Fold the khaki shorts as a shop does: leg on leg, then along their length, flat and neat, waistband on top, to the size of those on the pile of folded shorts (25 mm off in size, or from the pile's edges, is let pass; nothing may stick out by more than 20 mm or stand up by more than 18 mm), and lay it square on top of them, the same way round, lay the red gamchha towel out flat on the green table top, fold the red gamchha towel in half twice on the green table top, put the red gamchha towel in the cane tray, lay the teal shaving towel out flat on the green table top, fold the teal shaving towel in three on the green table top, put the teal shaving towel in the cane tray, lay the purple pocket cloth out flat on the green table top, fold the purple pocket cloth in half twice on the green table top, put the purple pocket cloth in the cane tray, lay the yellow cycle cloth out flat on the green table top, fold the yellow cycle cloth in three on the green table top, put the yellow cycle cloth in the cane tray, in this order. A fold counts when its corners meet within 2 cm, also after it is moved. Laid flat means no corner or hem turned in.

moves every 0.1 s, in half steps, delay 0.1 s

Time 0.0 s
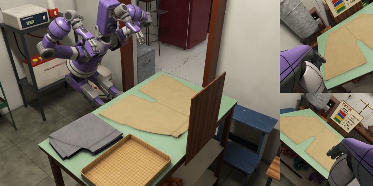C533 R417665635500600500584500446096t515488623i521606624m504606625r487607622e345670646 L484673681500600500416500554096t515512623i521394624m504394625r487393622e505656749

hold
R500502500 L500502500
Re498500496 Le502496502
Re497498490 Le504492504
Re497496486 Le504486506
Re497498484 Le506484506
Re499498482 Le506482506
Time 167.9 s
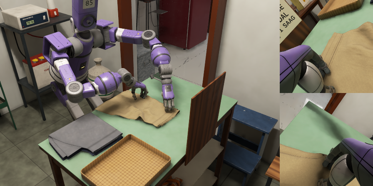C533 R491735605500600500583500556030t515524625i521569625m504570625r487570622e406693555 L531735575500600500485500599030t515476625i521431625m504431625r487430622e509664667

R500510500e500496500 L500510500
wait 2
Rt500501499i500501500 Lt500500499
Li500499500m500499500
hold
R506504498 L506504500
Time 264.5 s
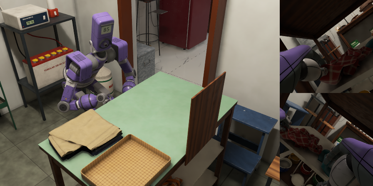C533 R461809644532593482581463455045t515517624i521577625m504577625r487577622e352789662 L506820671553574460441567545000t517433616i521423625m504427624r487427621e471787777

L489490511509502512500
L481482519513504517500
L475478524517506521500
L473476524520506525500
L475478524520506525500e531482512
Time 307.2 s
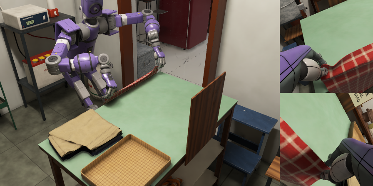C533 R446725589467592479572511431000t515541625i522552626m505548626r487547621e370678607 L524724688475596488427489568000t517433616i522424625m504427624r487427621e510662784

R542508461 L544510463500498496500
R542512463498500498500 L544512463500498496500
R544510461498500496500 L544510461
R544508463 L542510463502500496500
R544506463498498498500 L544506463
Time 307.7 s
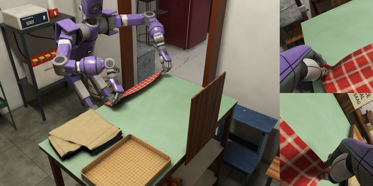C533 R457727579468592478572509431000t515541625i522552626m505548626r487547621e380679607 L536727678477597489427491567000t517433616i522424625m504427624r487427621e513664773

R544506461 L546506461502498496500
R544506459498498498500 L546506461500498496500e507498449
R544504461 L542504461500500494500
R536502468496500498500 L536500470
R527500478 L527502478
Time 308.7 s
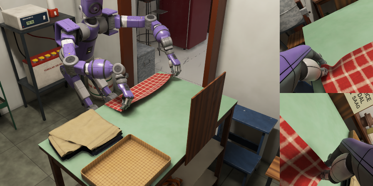C533 R470728568470592476573506432000t515541625i522552626m505548626r487547621e393680610 L548728667481598489426493567000t517433616i522424625m504427624r487427621e515665758

B504500500
B516500500
B532500500
L506506496502500500500 B546499500
B556499500
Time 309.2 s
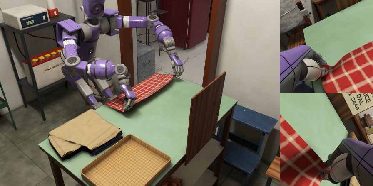C533 R478728561470592476573506432000t515541625i522552626m505548626r487547621e401680603 L557728660481598489426493567000t517433616i522424625m504427624r487427621e523665751

B561499500
B560500500
B552500499
B542500499
B528499500
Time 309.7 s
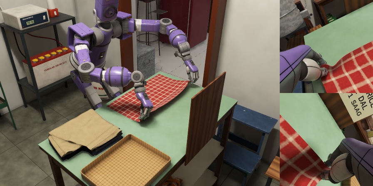C533 R500729542469592476573507432000t515541625i522552626m505548626r487547621e422680584 L578729640481598490426493567000t517433616i522424625m504427624r487427621e545665732

B512500500
hold
hold
hold
hold
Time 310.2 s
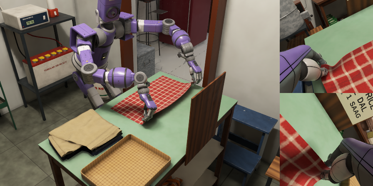C533 R501728540470592476573506432000t515541625i522552626m505548626r487547621e424680582 L580728639481598489426493567000t517433616i522424625m504427624r487427621e547665730

hold
hold
hold
hold
R502504498502500500500 L502504498502500500500
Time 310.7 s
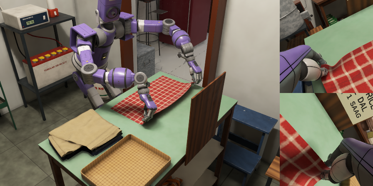C533 R502728540470592476573506432000t515541625i522552626m505548626r487547621e424680582 L580728639481598489426493567000t517433616i522424625m504427624r487427621e547665730

R502506496504500498500 L504506496504500498500
R504510494506500496500 L506510494506500496500
R506512494508500494500 L506512494506500496500
R508514494508500494500 L506514494506500496500
R508514492508500494500 L508514492506498496500
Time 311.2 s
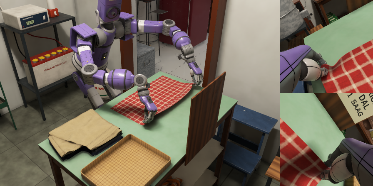C533 R503731539473595481573507432000t515541625i522551626m505548626r487547621e425681582 L581731637484599494426492567000t517433616i522424625m504427624r487427621e547665726

R508514492508500494500 L508516492508498496500
R506516492508500496500 L508516492508500496500
R504512494506500496500 L506512494506500496500
R504508496506498496500 L504508496504500498500
R502504498 L502504498502500498500
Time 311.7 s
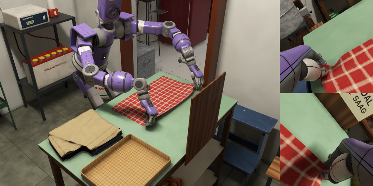C533 R505734537477597487574508433000t515541625i522551626m505548626r487547621e426682583 L583734636487599499425491566000t517433616i522424625m504427624r487427621e546666722

R500502500500500500500
hold
hold
hold
R500500498502500498500t504533483i496479490m500490494r500502501 Lt502491494i499516497
R500500498502500496500t502515493i498496498m499503498r499512502 L502500498502500498500t500510503i499511498m500503499r500498500
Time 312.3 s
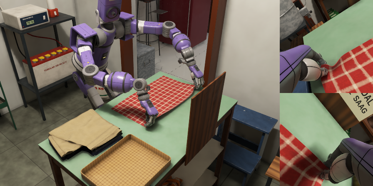C533 R505735537478597487574508433000t515541625i522551626m505548626r487547621e426682583 L583734635488599499425492566000t517433616i522424625m504427624r487427621e546666721

R500500496502500494500t500488500i499516501m499519500r499522502 L502500496502500496500t499532508i499503500m500498501r500497500
R502500498504498492500t500474500i499525500m501524500r500525501 L502498494502500494500t498549508i500499500m500495501r500496500
R502498498504498492500t500470501i499522499m501522500r501516499 L504496494502500492500t499547505i500495501m500494501
R502498498504500492500t500481500i499515498m501515499r501508498 L506496494502500492500t499527501m500497500
R502498498504500492500t500494500i500505499r501506498 L506496492502500494500t500510500m500499500
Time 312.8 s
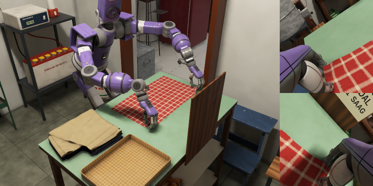C533 R505734537484598490574506433041t515518625i521575626m504573626r487572623e424683583 L584734634493600500425494566042t515480625i521423626m504423625r487423621e546666720

R502496498504500492500m500503500 L508496492500500496500t500501500
R502494496504498492500t500501500r500504500 L507496490500500494500t500499500
R502492496503498490500 L509496489
R502492498504500492500 L509494489500500494500
R502492498504500492500 L509492489
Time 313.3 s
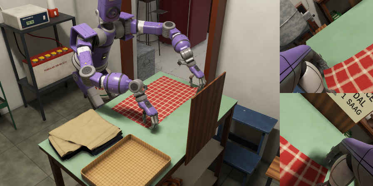C533 R506733536491599493575502434047t515516625i521578625m504577625r488578622e421683582 L586733632497600501425497566047t515484624i521423626m504423625r487423621e546666717

R502490496506500492500 L507492490500500496500
R502488496506500492500 L507488490
R504482496506500494500 L508484492
R504480498508500494500 L506480494
R504482500 L504482496
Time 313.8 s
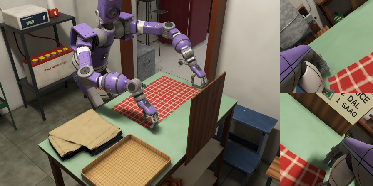C533 R507730535498600497575500434047t515516624i521578625m504577625r488578622e420682582 L588730630499600500425499566047t515484624i521423626m504423625r487423621e546665715

R502486500504500496500 L504486496
R502492500
L500498498
hold
hold
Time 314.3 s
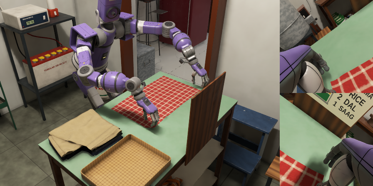C533 R507727535500600500575500434047t515516624i521578625m504577625r488578622e420682582 L589727629499600500425499566047t515484624i521423626m504423625r487423621e546664714

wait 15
R502504498502500502500 L502504498
R504508498 L504510494
R508514496502500504500 L505518490502500504500
R508520496502500504500 L507522490504500504500e494504470
R508522496504500504500 L505524490504500504500
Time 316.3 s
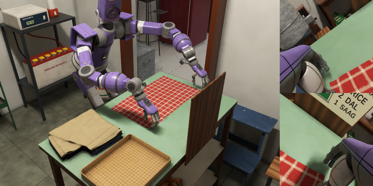C533 R508729535498600501575502434047t515516624i521578625m504577625r488578622e424682582 L590730628498600501425497566047t515484624i521423626m504423625r487423621e545666711

R504524498504500504500 L506522494502500504500
R504526500 L502524498
R502526500 L502522500
R500520498 L500520498
R500514500 L500514498
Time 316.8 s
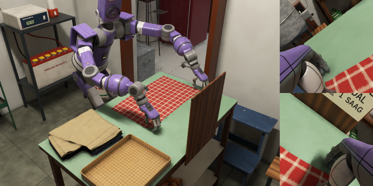C533 R509736534496600504575505434047t515516624i521578625m504577625r488578622e427684584 L590736626496600503425495566047t515484624i521423626m504423625r487423621e544669708

R500508500 L500508500502500500500
Li500499500
hold
Ri500499500
Rt500503500i500497500m500497500r500497500 Lt500497500i500503500m500503500r500502500
R498504502t500505500i500495500m500495500r500495500 L498506504t500495500i500505500m500505500r500505500
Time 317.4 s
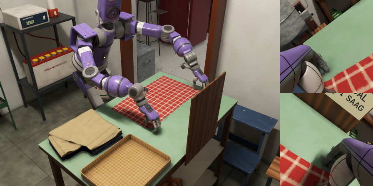C533 R509737534497600503575504434046t515516624i521577625m504577625r488578622e427685584 L591736626496600503425495566045t515483624i521424625m504423625r487423621e544669707

R496504504t500505500r500495500 L496506504t500495500
R494504504t500505500i500495500m500495500r500495500 L494506506t500496500i500505500m500505500r500505500
R494504504t500504500i500495500m500495500r500495500 L492506506t500496500i500506500m500505500r500504500
R494504504t500504500i500495500m500495500r500495500 L494506506t500496500m500505500r500504500
R494504504t500504500i500495500m500495500r500495500 L494506506t500496500i500506500m500505500r500504500
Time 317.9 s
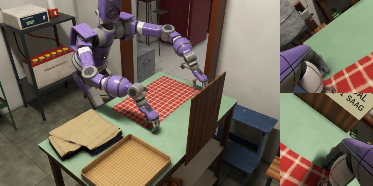C533 R508737535497600503575504434032t515523625i521571626m504569625r488569622e425685584 L590736627496600503425495566032t515477624i521429626m504431625r487430621e544668708

R492504504t500505500i500495500m500495500r500495500 L494506506t500496500i500506500m500505500r500504500
Rt500505500i500494500m500495500r500495500 L494506508t500496500i500507500m500505500r500504500
R494504504t500505500i500494500m500495500r500495500 L494506506t500496500i500507500m500505500r500504500
R494504504t500505500i500494500m500495500r500495500 L494506506t500495500i500507499m500505500r500504500
R492504504t500505500i500494500m500495500r500495500 L494506506t500495500i500508499m500505500r500504500
